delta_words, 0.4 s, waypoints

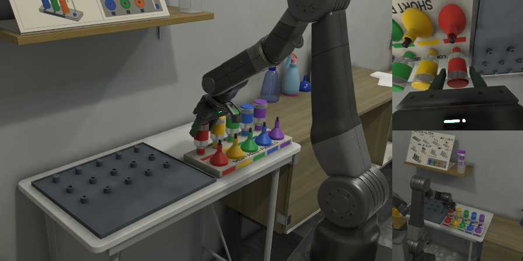R 28 531 1262, -35 87 36, -72 0 -70, 57. Base. Camera 641, 1 39 92, 100 -2 0

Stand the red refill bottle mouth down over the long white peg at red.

R right 25 up 60 near 25 tipaway 0 B500500500
